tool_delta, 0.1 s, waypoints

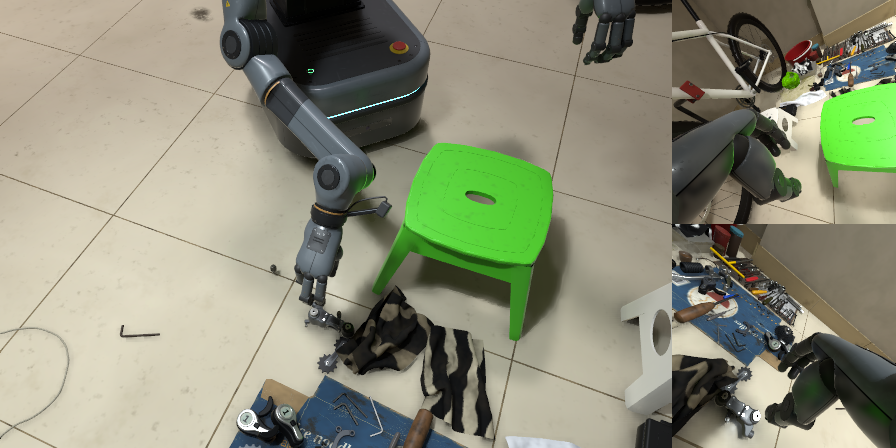R -24 871 498, 0 100 -1, -42 0 -91, 48, tips 17 14 124, 26 79 125, 6 79 124, -13 40 67. L 456 585 832, 0 100 0, -20 0 98, 42, tips 16 -17 124, 26 -76 124, 6 -76 124, -15 -77 121. Camera 1052, 0 81 59, 100 0 0

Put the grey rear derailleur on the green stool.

R499500500500500500499t500500500i500500500m500500500r500500500 L502500501500500498501t500500500i500500500m500501500r500500500
